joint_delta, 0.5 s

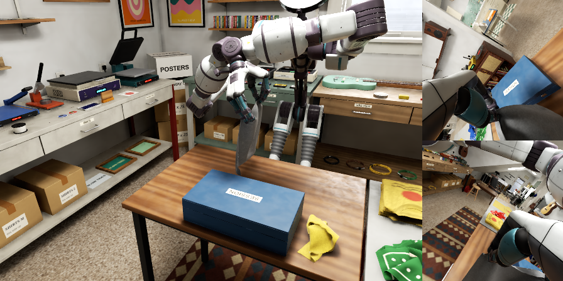R joints 63 32 -21 127 90 -96 -20, 516 -62 1106, 0 17 -98, 2 98 17, 0, tips 19 49 154, 26 63 155, 6 62 154. L joints 131 13 -107 96 67 -98 79, 740 -34 1100, -7 45 -89, -99 -13 1, 0, tips 21 -48 154, 30 -63 155, 6 -62 155. Torso joints 474. Base. Camera 1655 294 1456, -80 -42 -42, -45 89 -2

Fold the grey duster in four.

R499500501500500501499501t506528489i503482493m501495497 Lt503473490i499518493m501508496 B500500500
